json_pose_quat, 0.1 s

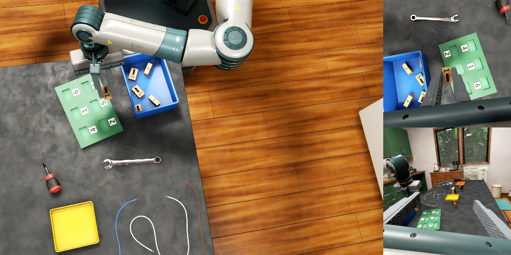R 647 -167 1085, 56 83 -7, 79 -56 -24, 128. L 653 191 931, 20 24 -95, 73 -68 -1, 21. Camera 951 488 2084, -28 -3 -96, -51 85 12
{"right": {"position": [0.647, -0.167, 1.085], "rotation": [0.390, -0.684, -0.263, -0.558], "gripper": 0.128}, "left": {"position": [0.653, 0.191, 0.931], "rotation": [0.069, -0.905, -0.394, -0.142], "gripper": 0.021}}

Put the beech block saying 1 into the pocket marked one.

{"right": {"position": [0.647, -0.168, 1.085], "rotation": [0.390, -0.683, -0.263, -0.559]}, "left": {"position": [0.707, 0.155, 0.918], "rotation": [0.070, -0.888, -0.430, -0.146], "gripper": 0.013}}
